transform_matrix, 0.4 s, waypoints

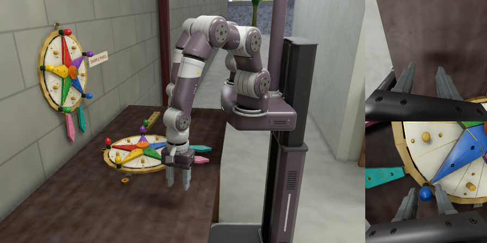R 357 -28 50, 0 -1 -100, 99 -14 0, 39. L 318 431 94, 0 0 -100, 93 -36 0, 46. Base. Camera 254 1251 642, 5 -93 -37, -100 -5 -2
right matrix: 0.143 0.990 -0.001 0.357 0.990 -0.143 -0.009 -0.028 -0.009 0.000 -1.000 0.050; gripper: 0.039
left matrix: 0.364 0.931 0.004 0.318 0.931 -0.364 0.002 0.431 0.004 0.003 -1.000 0.094; gripper: 0.046
base: 0.000 0.000 0.000

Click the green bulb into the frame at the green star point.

right matrix: 0.143 0.990 -0.001 0.380 0.990 -0.143 -0.009 -0.052 -0.009 0.000 -1.000 0.094; gripper: 0.042
left matrix: 0.490 0.872 0.002 0.370 0.872 -0.490 0.001 0.397 0.002 0.001 -1.000 0.094
